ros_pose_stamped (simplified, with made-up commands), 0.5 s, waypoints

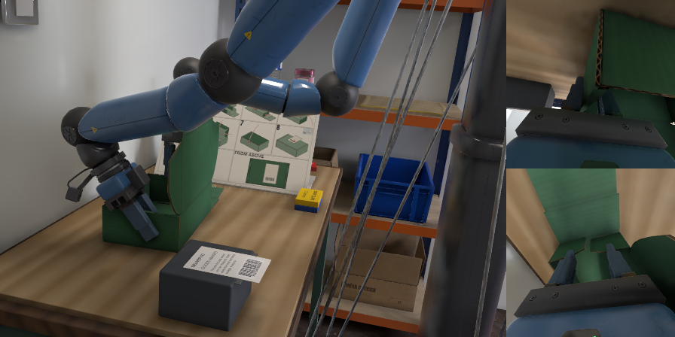R 481 -116 91, 1 11 -99, -100 -3 -1, 57. L 453 101 49, -58 -7 -81, 10 -100 2, 29. Base. Camera 86 901 437, 21 -93 -28, -97 -24 7
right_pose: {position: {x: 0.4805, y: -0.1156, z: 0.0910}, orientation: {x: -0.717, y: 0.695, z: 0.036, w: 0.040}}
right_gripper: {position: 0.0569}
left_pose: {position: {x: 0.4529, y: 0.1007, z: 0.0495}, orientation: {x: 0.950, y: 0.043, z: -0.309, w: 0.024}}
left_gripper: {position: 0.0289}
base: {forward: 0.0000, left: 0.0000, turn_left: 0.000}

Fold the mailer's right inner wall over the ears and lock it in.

right_pose: {position: {x: 0.4766, y: -0.1169, z: 0.0815}, orientation: {x: -0.714, y: 0.698, z: 0.039, w: 0.039}}
right_gripper: {position: 0.0585}
left_pose: {position: {x: 0.4510, y: 0.1085, z: 0.0535}, orientation: {x: 0.949, y: 0.045, z: -0.311, w: -0.004}}
left_gripper: {position: 0.0005}
base: {forward: 0.0000, left: -0.0004, turn_left: -0.002}
